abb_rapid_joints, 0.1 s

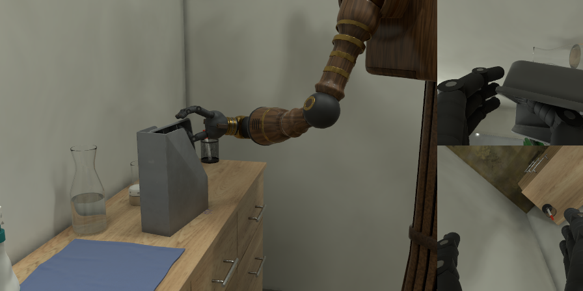R joints 111 -21 7 8 -116 -66, 666 20 703, 0 0 -100, 0 100 0, 126, tips 0 -75 145, 23 74 147, 0 74 147, -23 74 147. L joints -12 30 89 -71 -84 98, 397 662 292, 13 98 16, -8 17 -98, 22, tips 0 20 145, 23 -16 146, 0 -20 146, -23 -20 146. Torso joints 936. Camera -970 1295 580, 85 -47 -24, -49 -87 -1
T_ROB_R: MoveAbsJ [110.7,-21.5,6.9,8.3,-116.0,-66.1], vmax, fine, tool0;
T_ROB_R: g_MoveTo 126.1;
T_ROB_R: Set_thumb [0.0,-75.3,145.1];
T_ROB_R: Set_index [23.0,73.6,146.7];
T_ROB_R: Set_middle [0.0,73.6,146.7];
T_ROB_R: Set_ring [-23.0,73.6,146.7];
T_ROB_L: MoveAbsJ [-11.7,29.7,88.7,-71.0,-83.9,97.9], vmax, fine, tool0;
T_ROB_L: g_MoveTo 22.2;
T_ROB_L: Set_thumb [0.0,19.7,144.7];
T_ROB_L: Set_index [23.0,-16.3,145.7];
T_ROB_L: Set_middle [0.0,-20.2,146.2];
T_ROB_L: Set_ring [-23.0,-19.6,146.2];
Set_torso [935.7];

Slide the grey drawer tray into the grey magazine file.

T_ROB_R: MoveAbsJ [110.6,-21.5,7.1,8.2,-116.1,-66.1], vmax, fine, tool0;
T_ROB_L: MoveAbsJ [-11.7,29.6,89.0,-71.1,-84.0,97.7], vmax, fine, tool0;
T_ROB_L: g_MoveTo 24.1;
T_ROB_L: Set_thumb [0.0,21.4,144.6];
T_ROB_L: Set_index [23.0,-19.1,146.5];
T_ROB_L: Set_middle [0.0,-20.0,146.3];
T_ROB_L: Set_ring [-23.0,-19.5,146.4];
